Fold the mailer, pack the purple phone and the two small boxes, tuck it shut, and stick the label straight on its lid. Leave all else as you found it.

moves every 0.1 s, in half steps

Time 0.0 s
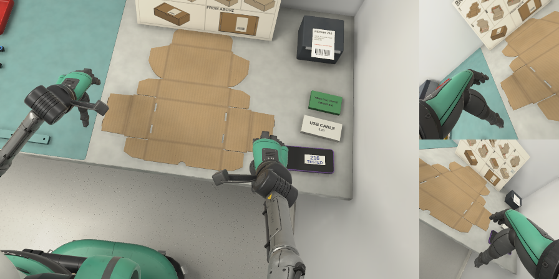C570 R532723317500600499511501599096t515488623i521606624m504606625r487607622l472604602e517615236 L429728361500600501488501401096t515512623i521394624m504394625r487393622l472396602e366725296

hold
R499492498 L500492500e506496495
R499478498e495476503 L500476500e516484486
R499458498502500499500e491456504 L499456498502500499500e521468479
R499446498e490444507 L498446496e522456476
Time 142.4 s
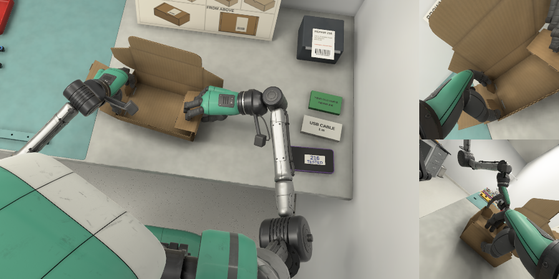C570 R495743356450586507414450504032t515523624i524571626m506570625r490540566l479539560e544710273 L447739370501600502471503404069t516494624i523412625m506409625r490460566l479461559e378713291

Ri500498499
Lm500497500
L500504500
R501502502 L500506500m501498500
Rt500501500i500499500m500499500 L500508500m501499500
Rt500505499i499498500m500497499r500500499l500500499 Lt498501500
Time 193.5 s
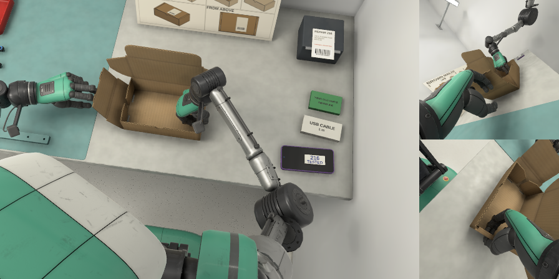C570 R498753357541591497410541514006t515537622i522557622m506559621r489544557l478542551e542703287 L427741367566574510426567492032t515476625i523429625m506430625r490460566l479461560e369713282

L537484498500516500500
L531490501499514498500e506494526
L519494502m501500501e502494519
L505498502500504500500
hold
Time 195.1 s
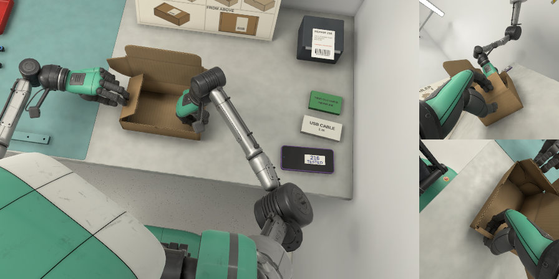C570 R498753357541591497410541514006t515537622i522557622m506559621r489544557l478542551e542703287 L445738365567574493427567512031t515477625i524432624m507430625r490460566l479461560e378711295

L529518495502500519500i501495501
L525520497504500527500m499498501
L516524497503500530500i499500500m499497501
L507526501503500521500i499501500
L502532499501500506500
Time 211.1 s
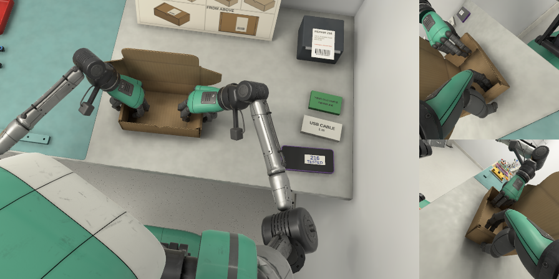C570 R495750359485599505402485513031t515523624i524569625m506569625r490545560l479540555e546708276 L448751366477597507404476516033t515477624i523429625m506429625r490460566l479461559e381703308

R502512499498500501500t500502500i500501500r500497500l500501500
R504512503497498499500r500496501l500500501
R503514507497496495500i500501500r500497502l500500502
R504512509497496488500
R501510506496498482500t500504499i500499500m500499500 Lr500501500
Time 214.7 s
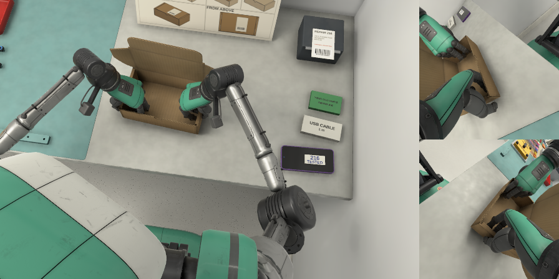C570 R497751361524597500403523509003t515537623i522557624m501554623r490543557l478541551e543702286 L448751366476597507404476515033t515477624i524429625m506429625r490460566l479461559e381703308

R496524500497500475500 Lr501501500
R497528499497500475500
R499532498496500478500t505535482m504489494r500500499
R501534497496502478500 Lr500500499
R503534496 Li500501499
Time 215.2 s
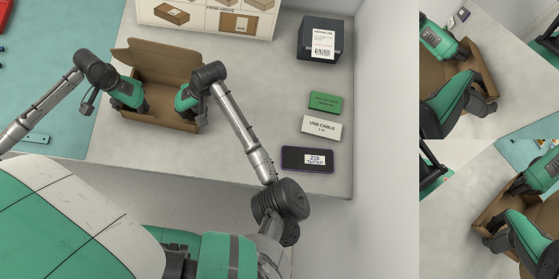C570 R496752361539592500408539509006t517534623i522555623m505554622r490543556l478541551e540701290 L448751366476597507404476515033t515477624i524429626m506429625r491460566l479461559e381703308

R502532495494500487500
hold
hold
hold
R503510496t501518494i500492498m499493497
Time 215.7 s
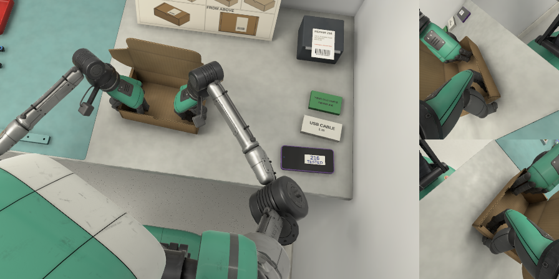C570 R496753361541591499409541509005t518536623i522557624m506556623r490543556l478541551e540701290 L448751366477597507404476515033t515477624i524430625m506429625r490460566l479461559e381703308

R503504496t500499500i500499500m500499500
R501498497497500495500i500501500m500501500
R501494497499500498500t500499500i500501500m500502500
R501488497501500506500t499500500i500502500m500502500 Lr500500501
R501486497501500515500t499498500i500502500m500503500
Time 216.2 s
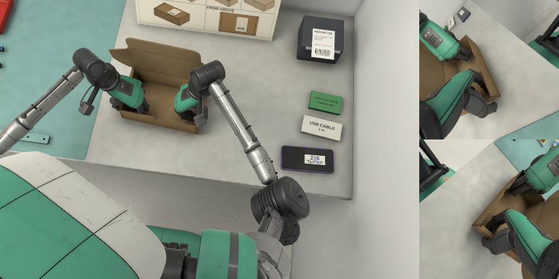C570 R497752361538592499408538509011t518533623i522560624m506559624r490543556l478541551e540701290 L448751366477597507404476515033t515477624i524429625m506429625r490460566l479461559e381703308

R502488499502500523500t498491500i500510500m500510500r500500503l500500502
R503490501501500526500t498491501i501512501m500510501r500499504l500499503 Lr499500500
R502494499502500519500t498493501i501512501m500508502r500498507l501498506
Ri501508500m500504501
Ri501501500r500501503l500500503
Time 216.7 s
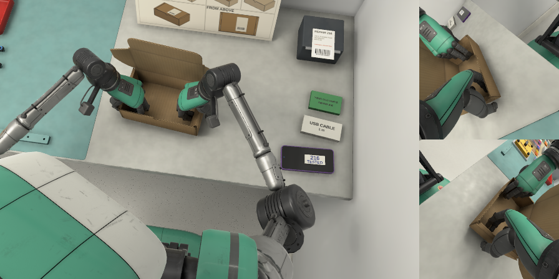C570 R496750361524597501403524509035t516523624i523576625m506571625r490541563l478539557e543703286 L448751366477597507404476515033t515477624i524429625m506429625r490460566l479461559e381703308

Ri500496500r500500502l500500502
Ri500495500
R500500500r500499502
Ri500497500l501500501 Lr501500500
R500500500499500503500t499504500i500501500m500496500
R502500499501500506500i500501500
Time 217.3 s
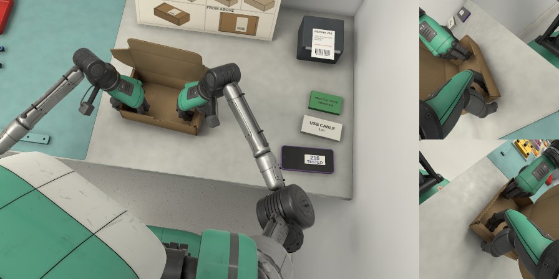C570 R496750361524597500403524509033t515524624i524573625m506570625r490541566l479539559e543703286 L448751366477597507404476515033t515477624i524429625m506429625r490460566l479461559e381703308

R504500498502500508500t500504500m500495500
R506500499502500508500t500504500m500501500
R506498499500498509500
R506496499499498507500t500503500
R506496499501500506500t500503500 Lr499500500
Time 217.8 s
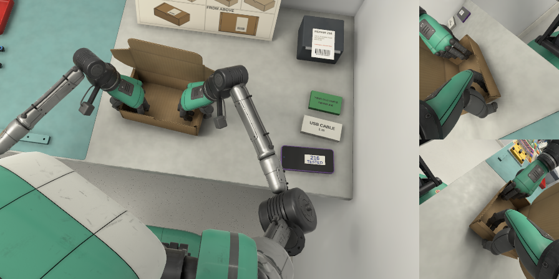C570 R497750361517599501402517508028t515530624i524574625m506571626r490541566l479539559e544703285 L448751366477597507404476515033t515477624i524429625m506429625r491460566l479461559e381703308

R504496500502502508500t500503500
R504498500502502513500t500503500
R506498499502500519500t500503500
R506498499501500517500t500505498i500496499m500496498 Lr500500499
R504498500501500511500t502519493i499489498m500489496r500500497l500500498
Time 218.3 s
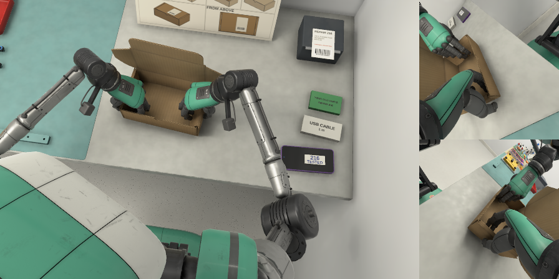C570 R497749361505600502400505509024t515532624i524573625m506570625r490541567l479539559e545704282 L448751366477597507404476516033t515477624i524429625m506429625r490459566l479461559e381703308

Rt504532485i498483496m500483494
Rt504535482i498484496m499485494r500500497l501500497 Lr501501499
Rt503535482m499490497r500500498
Rt502534482m500496499r500501498l501501498 Li500499501r500502500
Rt502532484m500496500l500500498
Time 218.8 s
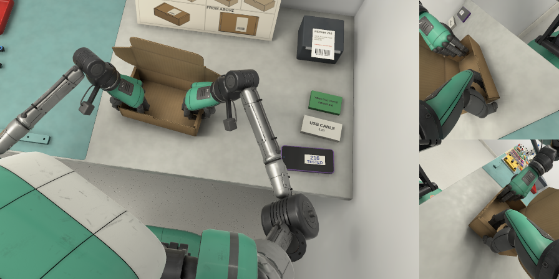C570 R497750361505600503400505508005t517540623i522561623m506558622r490546561l479540556e545704282 L448751366477597507404476515032t515477624i523431625m506429625r490460566l479461559e381703308

R498500501498502501500t500515493i500497499m500498499l500500499 Li500498501r500501500
R496500500498502496500t500498500i500499500m500499499r500499501l500499501
R491502500498502492500t500497500i500500499m500500499 Li501498500r500499500
R487504500498502486500t500497500i500501500m500501499r500500502l500500501
R489508501497500484500t500498500i500502500m500502500r500500502
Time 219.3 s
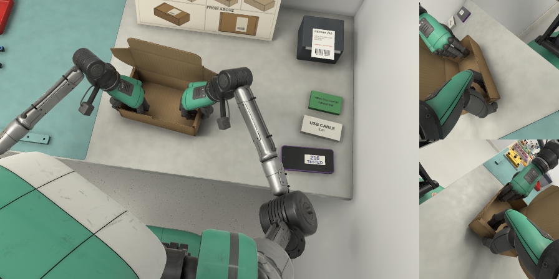C570 R496750361511599502401511509010t517535623i522562623m506559621r490545562l479539556e545704284 L448752366477597506404476515033t515477624i524429626m506429625r490460566l479461559e381703308

R492510502498500486500t500498500i500503501m500503500
R497512499t499490500i500509501m500509502r500497502l500500502 Li499501500
R497506499501500497500t498488501i501512502m500512504
Rt498489501i501512502m500511504r500498500
R500498500t499496501i501509501r500499500l500500502
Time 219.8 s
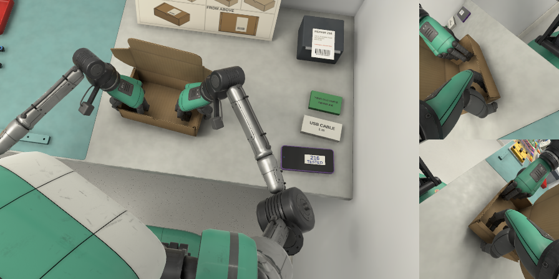C570 R495752361517599501402517509039t515522624i523577625m506573625r490543564l479539558e543703285 L448752366477597507404476515033t515477624i523429626m506429625r490460566l479461559e381703308

Ri501503500
Ri500497500m501500500r500499501
Ri500494500
Rt500505500i500497500r500498501
R502500499i500501500
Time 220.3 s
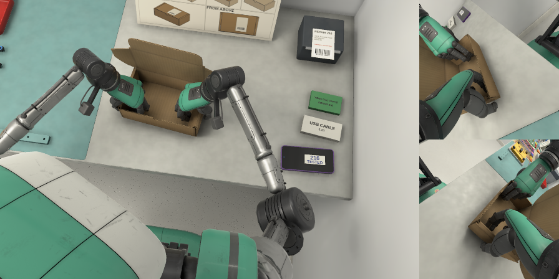C570 R495751361517599501402517509037t515523625i524576625m507574626r490541565l478539560e543703285 L448752366477597507404476515033t515477624i523429626m506429625r490460566l479461559e381703308

Rt500505500r500499501
R504498500t500504500
R504498500t500504500
R506498499t499504500
R506496499t499504500 Lr500500501
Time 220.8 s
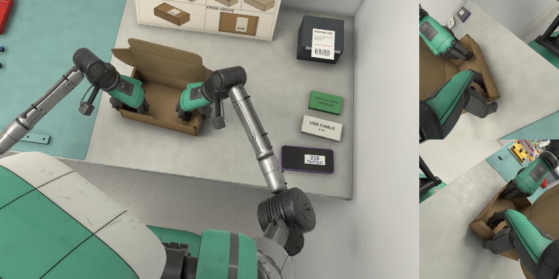C570 R496751361517599501402517509031t515530625i524578625m507575626r490540566l478539560e544703285 L448752366477597507404476515033t515477624i523429626m506429625r490460566l479461559e381703308

R506496499
R506496499t500501499i500499500m500498499
Rt502515495i499491499m499491497r500500498l500500498
R504498500t503528488i498484497m499484495r500500497l501500497 Lr500501500
Rt504534483i498482496m499483494r500500497
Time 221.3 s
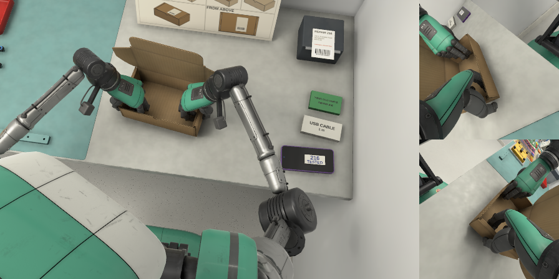C570 R497751360518598501402518508013t516537623i522567624m506563622r490542566l479539557e544703285 L448751366477597507404476515032t515477624i523430625m506429625r490460567l479461559e381703308

Ri499489497m500491497r500500497l501501497 Lr500501499
Rt503533483i500493498m500495499r500500497 Li501499500
R500496500r500500497l500500498 Li501498500
Rm500495499r500500497l500500498
Rl500500498 Li501497500
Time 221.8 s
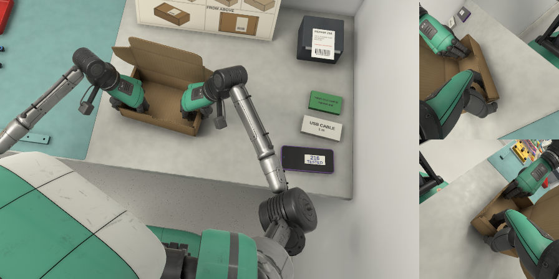C570 R498751360519598501402519508006t516541622i523564623m506561622r489546565l479540554e544703285 L448751366477597506404476515032t515477624i523431625m506429625r490460566l479461559e381703308

Rt502530484r500500497l500501498
Rl500501498 Li501497501
R500500500501502506500i499493498r500500497 Li501497501
R500500500502502513500r500499496l500501499 Li501496501r500499500
R503502501501502517500l500501499
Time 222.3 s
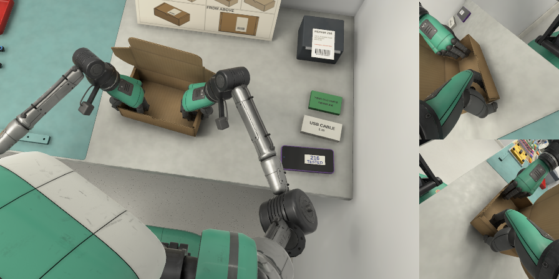C570 R498751360515599501401515508006t516541622i522564623m506560622r489548564l478541552e545703284 L448751366477597507404476515032t515477624i524430625m506429625r490460566l479461559e381703308

R503502501502502519500t501529484 Li500496501
R503504501501502517500
R502508499502502514500t501530483i500494498
R502512499502504513500 Li501495501
R503516501502504513500t501530484m500497499
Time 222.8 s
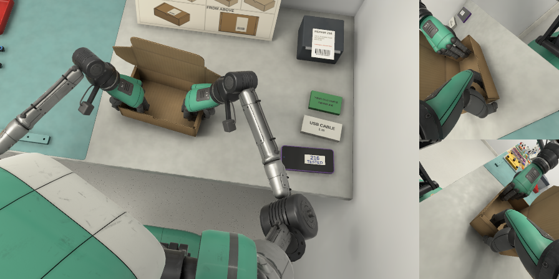C570 R497752361506600503400506508006t516539623i523562623m506559622r489549563l478542551e545704282 L448751366477597507404476515032t515477624i523430625m506429625r490459566l479461559e381703308

Lr500501500
hold
Ri500496499 Li502494501
Rt500531484
hold
Li502493501
hold
R502518499m500498500
R502522499
R503526501498504505500t499531483
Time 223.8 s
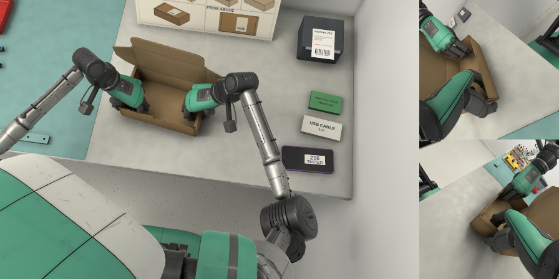C570 R497752361505600504400505508006t516539623i523562623m506559623r489549563l478542551e545704282 L448751366477597507404476515032t515477624i524430625m506429625r490460566l479461559e381703308

R503530501497504504500t503531484i499493498m499493496
R502534499 Li502493501
Rm499495497
hold
Li501493501
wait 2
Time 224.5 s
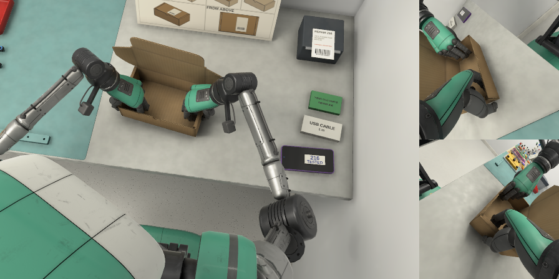C570 R497753361506600504400506508004t518539623i523559622m505556620r489549563l478542551e545704282 L448751366477597507404476515033t515477624i524429625m506429625r490460566l479461559e381703308

R504530498497504504500
R504532498
R504526498496504500500 Li502493501
R502518499496504495500t502532483 Lr500500499
R499512498497504493500
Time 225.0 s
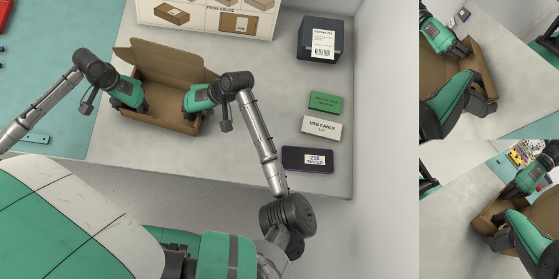C570 R497753361511599503401511508003t518539623i523560622m505556620r489548562l478542551e544704283 L448751366477597507404476515033t515477624i524429625m506429625r490460566l479461559e381703308

R499506498497504493500
R499506498497502495500t502530484
Ri499495498
R499506498
Rm500495498 Li500497500
Li500498500r500499500
R499504498500502500500t501516493i500497499m500498499r500499499 Li500499500
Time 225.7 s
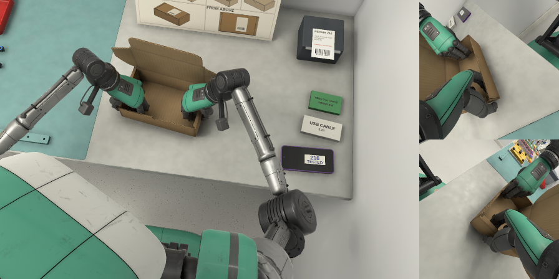C570 R497753361515599502401515508004t518540622i523560622m505557621r489548562l478542551e544704284 L448751366477597506404476515034t515477624i524426626m506429625r490460566l479461559e381703308

R497504499498502496500t500501500i500500501m500499500r500500501 Lr500500501
R497500499499502494500t500499500i500501500m500501500r501500500 Li500501500
R496496500498502492500t500499500i500501500m500502500r500500499
R496492497498500492500t500499499i500502499m500503500r500500499 Li500502500
R496488500499500494500t500499499i500502500m500503500
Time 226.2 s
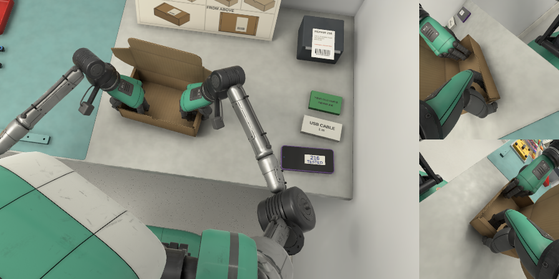C570 R497752361521598501403520509010t518536623i523563623m505560621r489548562l478542551e544703285 L448751366477597506404476515034t515477624i524427626m506429625r490460566l479461559e381703308

R497490499500500496500t499488500i500510501m500510502r500499500l500500502 Li499502499
Rt498485501i501513502m501510503r500496502l500499503
Rt497485501i501513502m501509503r501494504l500498506
Rt498495501m501505502r501495503
Rt499501501i500500501m500504502l500500503
